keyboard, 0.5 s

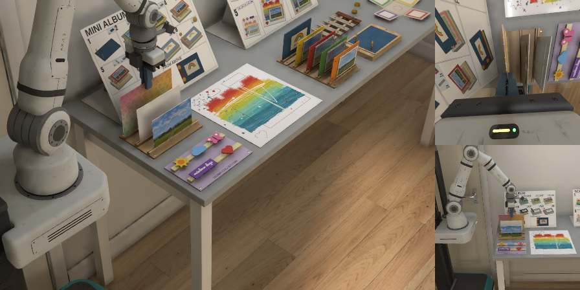R -187 1141 1629, 0 100 -1, 75 0 -66, 2. Base. Camera 1286, 1 64 77, 100 -1 0

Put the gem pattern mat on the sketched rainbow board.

> d13 r44 w14 x2
